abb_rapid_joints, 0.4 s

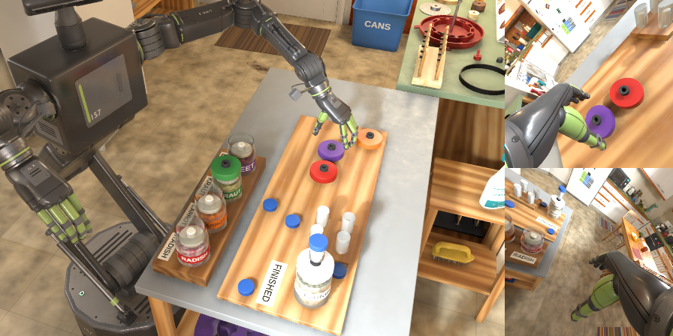R joints 53 83 -11 128 87 -98 39, 359 -351 281, 0 0 -100, 100 0 0, 96, tips 15 -12 123, 21 106 124, 4 106 125, -13 107 122, -28 104 102. L joints 102 63 -115 86 78 -42 30, 578 392 75, 1 0 -100, -100 1 -1, 93, tips 15 8 124, 21 -98 127, 4 -102 125, -12 -102 122, -28 -100 105. Torso joints 376. Base. Camera 1018 -668 991, -42 61 -68, 83 56 0
T_ROB_R: MoveAbsJ [52.6,82.7,-11.2,127.5,87.2,-97.9,39.1], vmax, fine, tool0;
T_ROB_R: g_MoveTo 96.0;
T_ROB_R: Set_thumb [14.9,-12.0,123.1];
T_ROB_R: Set_index [21.1,105.6,124.2];
T_ROB_R: Set_middle [3.9,106.3,125.3];
T_ROB_R: Set_ring [-12.5,106.7,121.6];
T_ROB_R: Set_little [-28.2,104.4,102.2];
T_ROB_L: MoveAbsJ [102.1,62.9,-115.3,86.1,78.3,-41.9,30.4], vmax, fine, tool0;
T_ROB_L: g_MoveTo 93.1;
T_ROB_L: Set_thumb [15.3,8.1,124.3];
T_ROB_L: Set_index [20.9,-97.8,126.6];
T_ROB_L: Set_middle [3.7,-102.2,124.9];
T_ROB_L: Set_ring [-12.4,-102.0,121.5];
T_ROB_L: Set_little [-27.7,-99.9,104.7];
Set_torso [375.9];
Set_base [0.0,0.0,0.0];

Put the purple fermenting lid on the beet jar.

T_ROB_R: MoveAbsJ [52.6,82.6,-11.2,127.5,87.2,-97.9,39.1], vmax, fine, tool0;
T_ROB_L: MoveAbsJ [99.3,62.5,-115.5,86.0,75.9,-39.3,32.5], vmax, fine, tool0;
T_ROB_L: g_MoveTo 93.6;
T_ROB_L: Set_index [21.2,-102.0,124.9];
T_ROB_L: Set_middle [3.8,-102.8,124.8];
T_ROB_L: Set_ring [-12.4,-102.7,121.3];
T_ROB_L: Set_little [-27.9,-101.5,104.3];
